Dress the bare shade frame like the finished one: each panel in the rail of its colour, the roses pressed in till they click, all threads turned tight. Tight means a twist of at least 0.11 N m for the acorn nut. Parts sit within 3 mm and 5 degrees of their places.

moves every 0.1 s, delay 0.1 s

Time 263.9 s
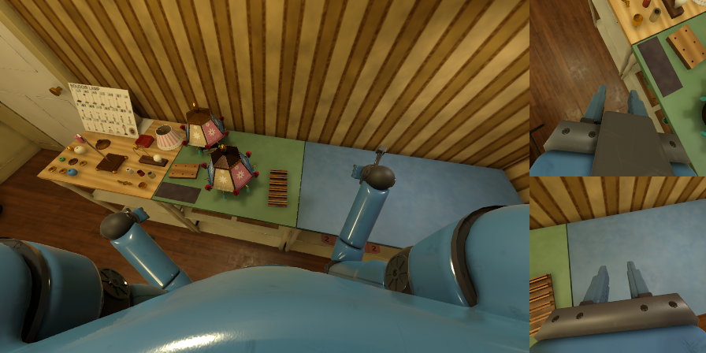C557 R602653357528573562595487472034e558651258 L374672311460584538573504569041e452651238

done
